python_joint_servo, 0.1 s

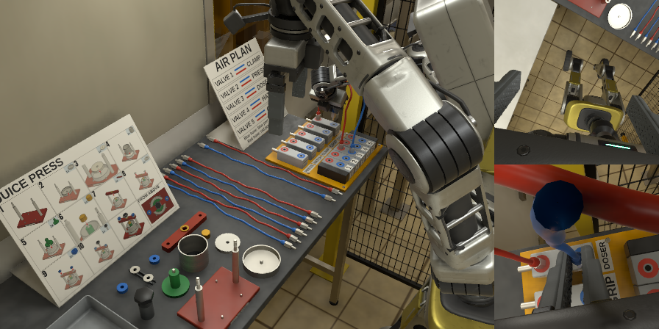R joints 101 68 -123 78 -117 84 -61, 419 -604 116, -13 -60 -79, -97 23 -2, 12. L joints 162 23 -127 68 149 -115 36, 361 182 564, 0 0 -100, 0 -100 0, 110. Torso joints 467. Base. Camera 183 828 952, 28 -75 -60, -93 -36 0
right.servo_j([1.763, 1.188, -2.154, 1.363, -2.034, 1.465, -1.057])
right.gripper.move(0.012)
left.servo_j([2.823, 0.395, -2.223, 1.178, 2.594, -2.011, 0.629])
left.gripper.move(0.110)
torso.move(0.467)
base.move(0.000, 0.000, 0.000)

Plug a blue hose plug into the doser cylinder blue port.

right.servo_j([1.724, 1.189, -2.159, 1.332, -2.045, 1.413, -1.051])
right.gripper.move(0.000)
